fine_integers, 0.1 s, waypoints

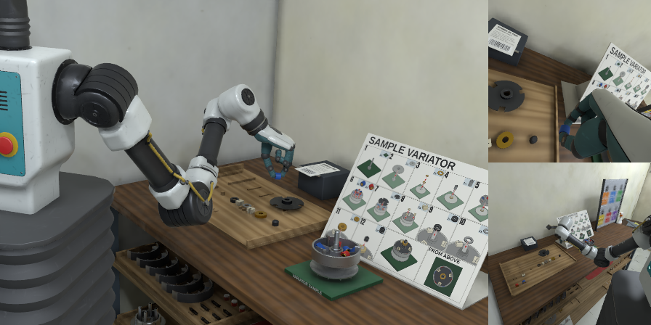R 485 -431 161, 2 -4 -100, 41 -91 5, 3, tips 15 34 124, 16 58 125, 7 45 63, -10 42 56, -22 42 51. Base. Camera -1182 -765 761, 92 23 -32, 26 -96 4
48455,-43149,16098,30254,6494,119,278,1540,3397,12395,1647,5805,12523,685,4545,6274,-1011,4244,5603,-2194,4168,5067,0,0,0

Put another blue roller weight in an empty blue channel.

48477,-43114,16078,30254,6494,128,69,1630,4545,12118,1746,4891,12201,682,4463,6350,-967,4124,5715,-2116,4074,5133,2,-2,-2309
